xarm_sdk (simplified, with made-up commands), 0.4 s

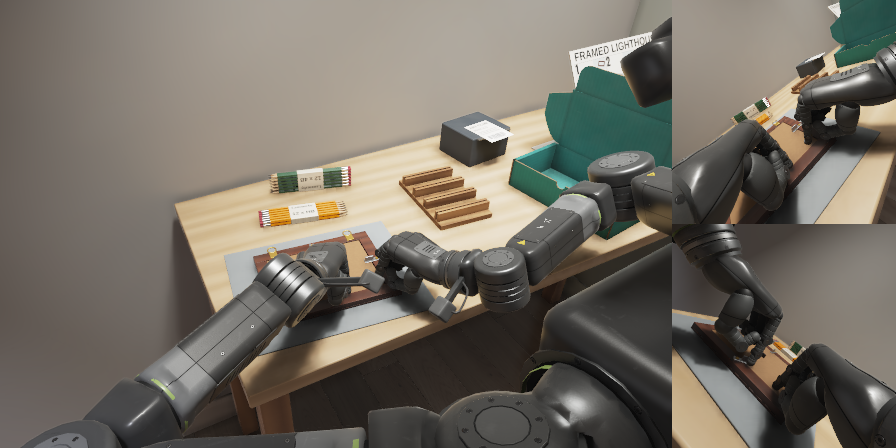R 473 30 23, 52 23 -82, 81 19 56, 0, tips 21 44 80, 23 47 125, 7 44 75, -10 40 66, -22 39 60. L 474 98 30, 12 -36 -93, -78 54 -31, 0, tips 21 -44 80, 17 -47 124, 6 -44 74, -10 -40 66, -23 -39 60. Base. Camera -44 396 608, 70 -39 -60, -50 -87 -2
right.set_servo_cartesian([473.1, 29.6, 23.2, 145.8, -4.8, 106.8])
right.set_gripper_position(0)
right.move_thumb(20.6, 43.9, 80.3)
right.move_index(23.2, 47.4, 124.7)
right.move_middle(6.6, 43.9, 74.7)
right.move_ring(-10.0, 39.8, 65.7)
right.move_little(-22.1, 38.5, 59.9)
left.set_servo_cartesian([474.3, 98.0, 30.5, -161.7, -12.4, -128.9])
left.set_gripper_position(0)
left.move_thumb(21.3, -43.9, 80.3)
left.move_index(17.5, -46.8, 124.1)
left.move_middle(5.8, -44.0, 73.9)
left.move_ring(-10.0, -39.8, 66.4)
left.move_little(-22.6, -38.8, 59.8)
base.move(0.0, 0.0, 0.0)

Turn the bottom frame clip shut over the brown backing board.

right.set_servo_cartesian([468.9, 32.1, 6.5, 147.6, -4.4, 107.0])
right.move_thumb(20.6, 44.0, 80.3)
right.move_index(19.7, 34.4, 119.0)
right.move_ring(-10.0, 39.5, 66.3)
right.move_little(-22.1, 38.5, 59.8)
left.set_servo_cartesian([485.4, 108.6, 30.1, -163.0, -13.2, -122.0])
left.move_thumb(21.4, -44.2, 80.4)
left.move_index(17.0, -47.1, 124.3)
left.move_middle(5.8, -44.0, 73.8)
left.move_ring(-10.0, -39.5, 66.6)
left.move_little(-22.4, -38.2, 60.5)
base.move(0.0, 0.1, 0.0)
